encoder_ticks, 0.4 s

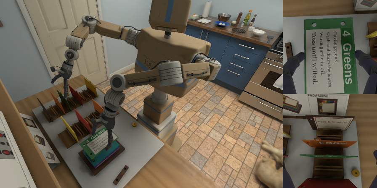R joints 115 47 -123 93 -48 -11 -135, 579 -369 167, 61 0 -79, -1 -100 0, 126, tips 0 -92 135, 0 91 135. L joints 109 -6 -124 61 -56 5 -107, 586 82 137, 48 0 -88, 0 -100 0, 98, tips 0 57 147, 0 -57 147. Torso joints 549. Base. Camera 743 478 786, -55 -50 -67, -70 72 4
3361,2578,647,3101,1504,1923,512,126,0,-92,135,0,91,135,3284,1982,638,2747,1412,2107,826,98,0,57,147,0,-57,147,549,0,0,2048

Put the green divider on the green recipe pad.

3337,2582,642,3102,1530,1905,505,126,0,-92,135,0,91,136,3266,1979,631,2746,1424,2091,829,83,0,51,147,0,-49,148,549,0,0,2048
